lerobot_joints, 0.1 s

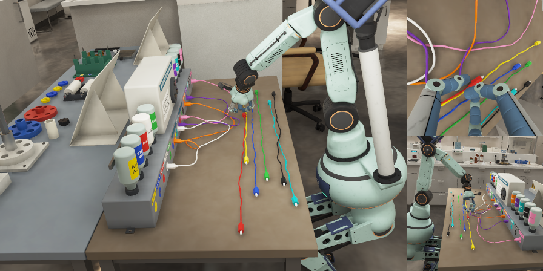R joints 17 -10 129 -44 44 163, 324 -232 56, 3 -58 -82, -85 -45 28, 17, tips 0 -19 146, -10 -6 127, -17 9 147. Torso joints 12. Base. Camera 560 1313 767, -4 -88 -47, -99 9 -9
{"j1.pos": 17.4, "j2.pos": -10.1, "j3.pos": 129.1, "j4.pos": -43.9, "j5.pos": 43.9, "j6.pos": 162.6, "grip.pos": 12, "thumb_x.pos": 0.0, "thumb_y.pos": -18.9, "thumb_z.pos": 146.3, "index_x.pos": -9.7, "index_y.pos": -5.7, "index_z.pos": 127.4, "middle_x.pos": -16.6, "middle_y.pos": 9.5, "middle_z.pos": 146.9, "t1.pos": 11.9, "forward.pos": 0.0, "left.pos": 0.0, "turn_left.pos": 0.0}

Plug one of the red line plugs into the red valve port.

{"j1.pos": 17.8, "j2.pos": -10.1, "j3.pos": 128.8, "j4.pos": -43.0, "j5.pos": 44.0, "j6.pos": 161.4, "grip.pos": 12, "thumb_x.pos": 0.0, "thumb_y.pos": -19.0, "thumb_z.pos": 146.3, "index_x.pos": -9.8, "index_y.pos": -5.7, "index_z.pos": 127.3, "middle_x.pos": -16.5, "middle_y.pos": 9.5, "middle_z.pos": 147.0, "t1.pos": 11.9, "forward.pos": 0.0, "left.pos": 0.0, "turn_left.pos": 0.0}
